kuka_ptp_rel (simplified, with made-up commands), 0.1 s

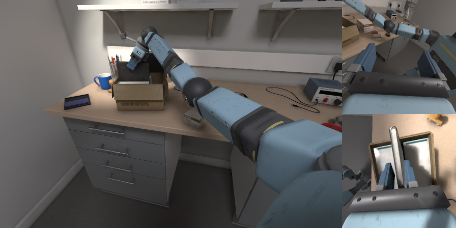R joints 81 24 -19 35 -125 93 -52, 866 -450 1198, 39 43 -81, 75 -66 0, 25. L joints 62 12 -25 96 -64 78 -25, 546 32 1360, -33 -94 -8, -94 32 13, 94. Torso joints 317. Camera 134 -60 1409, 63 -57 -53, -67 -74 0

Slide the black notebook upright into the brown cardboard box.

R: PTP_REL {A1 0.24, A2 0.01, A3 0.07, A4 -0.20, A5 0.16, A6 0.38, A7 0.17}
R: GRIP(64.8)
L: PTP_REL {A1 -0.01, A2 0.02, A3 0.02, A4 0.06, A5 0.01, A6 -0.01, A7 0.03}
